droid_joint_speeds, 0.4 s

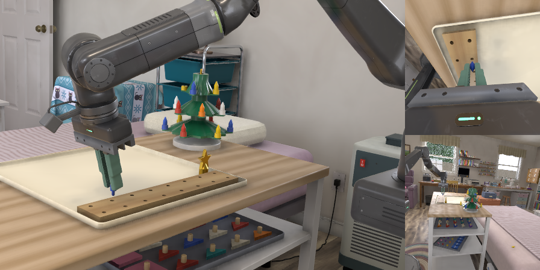R joints -66 65 49 -7 79 155, 399 540 852, 1 -25 -97, 100 5 0, 10. Torso joints 447. Base. Camera -381 1074 1158, 70 -67 -22, -68 -73 6

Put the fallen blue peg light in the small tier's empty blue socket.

[0.09, -0.33, 0.38, -0.16, -0.15, -0.67, 0.91, 0.000, 0.000, 0.000, 0.000]
